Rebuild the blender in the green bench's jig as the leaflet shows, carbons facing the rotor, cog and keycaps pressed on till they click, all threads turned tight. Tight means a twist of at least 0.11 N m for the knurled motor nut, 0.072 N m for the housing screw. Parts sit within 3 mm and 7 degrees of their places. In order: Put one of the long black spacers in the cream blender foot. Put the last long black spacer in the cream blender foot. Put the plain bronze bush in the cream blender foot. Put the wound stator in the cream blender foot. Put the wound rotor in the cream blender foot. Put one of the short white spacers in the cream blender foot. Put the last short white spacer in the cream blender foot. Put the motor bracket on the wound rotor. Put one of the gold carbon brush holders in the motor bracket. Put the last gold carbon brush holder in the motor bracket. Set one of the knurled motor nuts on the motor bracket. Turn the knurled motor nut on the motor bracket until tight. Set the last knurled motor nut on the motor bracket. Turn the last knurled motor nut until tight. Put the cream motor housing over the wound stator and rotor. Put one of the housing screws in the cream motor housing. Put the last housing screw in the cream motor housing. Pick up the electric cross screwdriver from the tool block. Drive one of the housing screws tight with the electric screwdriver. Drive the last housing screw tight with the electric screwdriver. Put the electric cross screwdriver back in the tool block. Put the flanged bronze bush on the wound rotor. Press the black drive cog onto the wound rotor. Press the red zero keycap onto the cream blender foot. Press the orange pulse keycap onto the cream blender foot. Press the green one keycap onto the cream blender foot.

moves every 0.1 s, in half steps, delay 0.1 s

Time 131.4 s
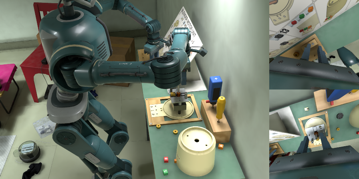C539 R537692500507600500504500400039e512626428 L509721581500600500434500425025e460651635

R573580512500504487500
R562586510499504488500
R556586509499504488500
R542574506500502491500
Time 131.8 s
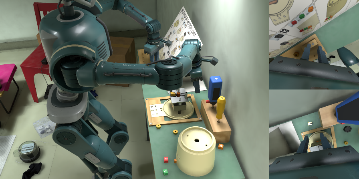C539 R552708503515599500500500400039e515635436 L509721581500600500434500425025e460651635

R529560504501502494500
R520542501500502496500
R512528502500500496500
R508518502
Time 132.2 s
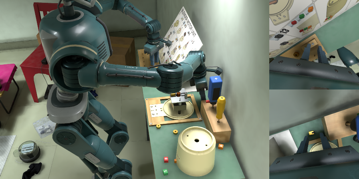C539 R559721504519598499498500400039e516642441 L509721581500600500434500425025e460651635

R505510503
R502504501
hold
hold
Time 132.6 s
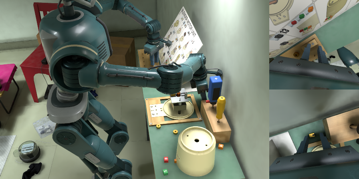C539 R561723505520598500498500400039e516644442 L509721581500600500434500425025e460651635

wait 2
R500508504
R502516508
R502524510
R503526506
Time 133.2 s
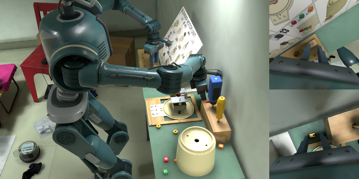C539 R561725506520598499498500400039e515646444 L509721581500600500434500425025e460651635

R503524504
R501518503
R499512502
R500508500
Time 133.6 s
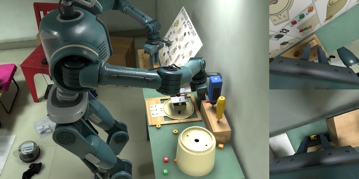C539 R561730506520598500498500400039e515648445 L509721581500600500434500425025e460651635

hold
hold
R500500500500500500461
hold
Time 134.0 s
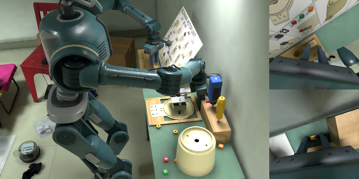C539 R561731506520598500498500400039e515648446 L509721581500600500434500425025e460651635

hold
hold
hold
hold
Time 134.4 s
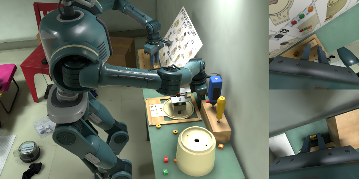C539 R561731506520598499498500400022e515648446 L509721581500600500434500425025e460651635

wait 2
R496488498500502500500
R491474495500506500500
R481452490500510500500
R472438485500514500500
R464420479500518500500
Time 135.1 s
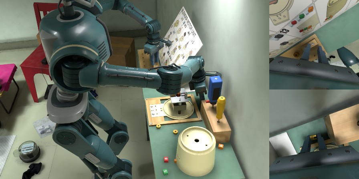C539 R559725505521598499495500400022e515645443 L509721581500600500434500425025e460651635

R459410474500520500500
R457404470500522500500e491434457
R458406469499524502500e488440458 Le502492501
R458424464499524502500e486452459
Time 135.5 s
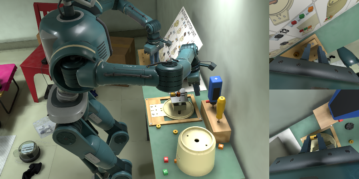C539 R551707500521598496481500402022e514634434 L509721581500600500434500425025e460651635

R459448458499526502500
R456476447499532502500
R453494439501536503500
R457516436502534501500
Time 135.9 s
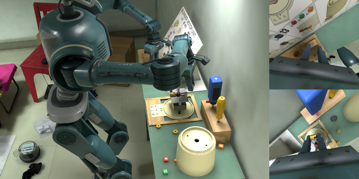C539 R542696491520598492462500408022e511626424 L509721581500600500434500425025e460650635

R465538438500530500500
R474564443500528500500
R481584447499526502500
R484594449499522502500
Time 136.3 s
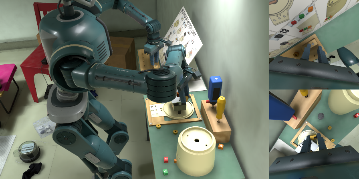C539 R535703478517598488442500419022e507629414 L509721581500600500434500425025e460650635

R487590452498520499500
R490576463499514497500
R495562475500510500500
R498544487
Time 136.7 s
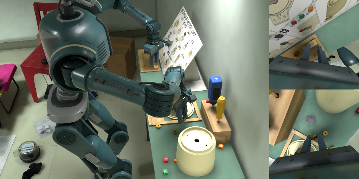C539 R532722468515598485430500428022e504640409 L509721581500600500434500425025e460650635

R497530494500502500500
R499518497
R501512498
hold
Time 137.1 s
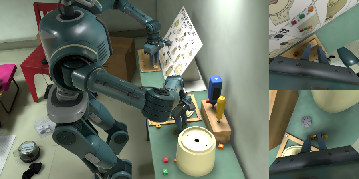C539 R532728467515598485429500430022e504643410 L509721581500600500434500425025e460650635

hold
hold
R500500500
R500504500
R500506500
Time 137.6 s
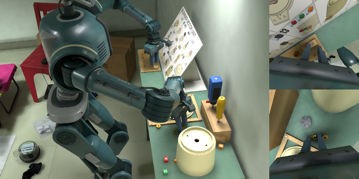C539 R532729467515598485429500430022e504643410 L509721581500600500434500425025e460650635

R500506500
R500506500
R500506500
R500506500
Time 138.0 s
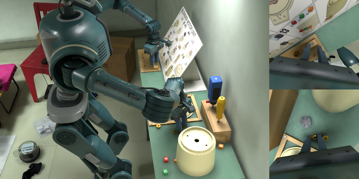C539 R532730467515598485429500430022e504643410 L509721581500600500434500425025e460650635

R500506500
R500500500
hold
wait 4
R500500500500500500513
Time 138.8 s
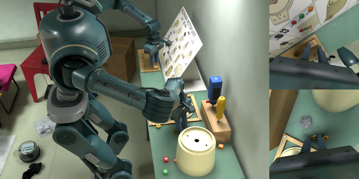C539 R532730467515598485429500430022e504644410 L509721581500600500434500425025e460650635

hold
hold
hold
R500494500
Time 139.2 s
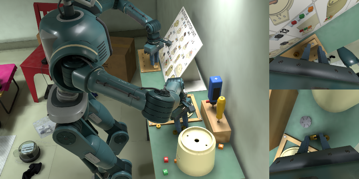C539 R532730467515598485429500430035e504644410 L509721581500600500434500425025e460650635

R500484500500496500500
R499472502502486501500
R499466502503474504500
R502468501504460505500
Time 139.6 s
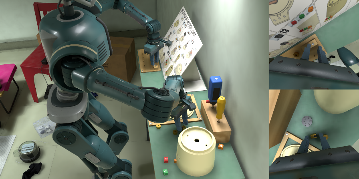C539 R532726467515598487434500425035e504642409 L509721581500600500434500425025e460650635

R502478501503448506500
R502486501502440508495
R501492503502436508500
R500494500502434508500
